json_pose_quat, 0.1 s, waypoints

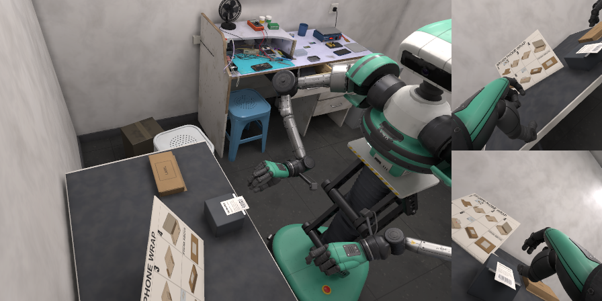R 495 -103 153, 82 0 -57, 57 0 82, 29, tips 15 25 124, 23 70 125, 6 69 125, -10 40 66, -22 39 60. L 446 213 145, 40 -14 -91, -88 22 -42, 39, tips 15 -10 115, 15 -84 116, 6 -43 74, -10 -40 66, -22 -39 59. Base. Camera 932 463 995, -34 -63 -69, -91 40 9
{"right": {"position": [0.495, -0.103, 0.153], "rotation": [0.326, 0.627, 0.628, 0.326], "gripper": 0.029, "thumb": [0.015, 0.025, 0.124], "index": [0.023, 0.070, 0.125], "middle": [0.006, 0.069, 0.125], "ring": [-0.010, 0.040, 0.066], "little": [-0.022, 0.039, 0.060]}, "left": {"position": [0.446, 0.213, 0.145], "rotation": [0.118, -0.596, 0.773, -0.181], "gripper": 0.039, "thumb": [0.015, -0.010, 0.115], "index": [0.015, -0.084, 0.116], "middle": [0.006, -0.043, 0.074], "ring": [-0.010, -0.040, 0.066], "little": [-0.022, -0.039, 0.059]}, "base": [0.000, 0.000, 0.000]}

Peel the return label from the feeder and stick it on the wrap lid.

{"right": {"position": [0.485, -0.105, 0.137], "rotation": [0.326, 0.626, 0.628, 0.328], "little": [-0.021, 0.039, 0.060]}, "left": {"position": [0.445, 0.212, 0.145], "rotation": [0.116, -0.598, 0.773, -0.177], "ring": [-0.010, -0.041, 0.065], "little": [-0.021, -0.040, 0.059]}}
